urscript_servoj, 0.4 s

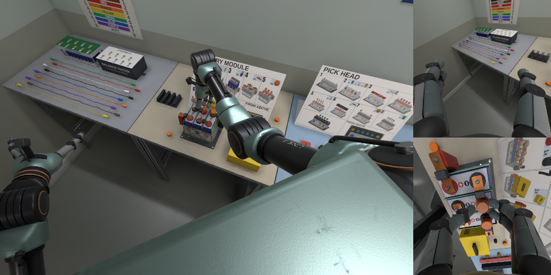R joints 41 -1 58 -1 -99 54, 619 -225 164, -1 0 -100, 60 -80 0, 22, tips 0 -20 145, 12 18 147, -12 20 146. L joints -13 17 136 0 -55 92, 530 283 348, 93 4 -37, -5 -97 -25, 126, tips 0 75 145, 12 -74 147, -12 -74 147. Torso joints 935. Base. Camera 117 -26 800, 47 -20 -86, -39 -92 0
servoj([0.7092, -0.0227, 1.0181, -0.0160, -1.7317, 0.9431]) # right
rq_move(210) # right
set_thumb([0.000, -0.020, 0.145]) # right
set_index([0.012, 0.018, 0.147]) # right
set_middle([-0.012, 0.020, 0.146]) # right
servoj([-0.2259, 0.3014, 2.3694, 0.0025, -0.9541, 1.6097]) # left
rq_move(0) # left
set_thumb([0.000, 0.075, 0.145]) # left
set_index([0.012, -0.074, 0.147]) # left
set_middle([-0.012, -0.074, 0.147]) # left
set_torso([0.935])
set_base([0.000, 0.000, 0.0000])

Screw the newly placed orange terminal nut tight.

servoj([0.7098, -0.0223, 0.9970, -0.0170, -1.7127, 0.8129]) # right
rq_move(226) # right
set_thumb([0.000, -0.017, 0.145]) # right
set_index([0.012, 0.014, 0.147]) # right
set_middle([-0.012, 0.015, 0.146]) # right
set_base([0.000, 0.000, 0.0003])
